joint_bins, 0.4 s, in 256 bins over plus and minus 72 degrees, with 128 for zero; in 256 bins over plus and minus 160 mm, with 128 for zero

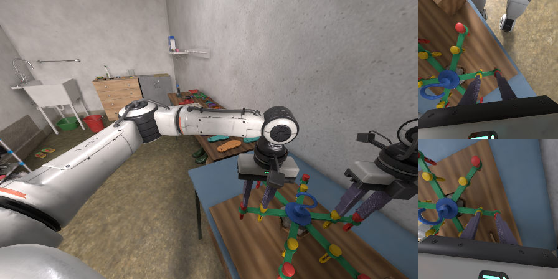R joints 101 39 -100 86 -81 88 -154, 524 -224 165, 0 0 -100, 34 -94 0, 46. L joints 93 18 -86 96 93 -94 -81, 432 26 165, 1 0 -100, -35 94 -1, 46. Torso joints 362. Base. Camera 150 40 551, 75 37 -55, 44 -90 0

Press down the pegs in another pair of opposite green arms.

124 128 127 127 126 124 127 91 124 127 126 126 125 130 126 92 128 128 128 128
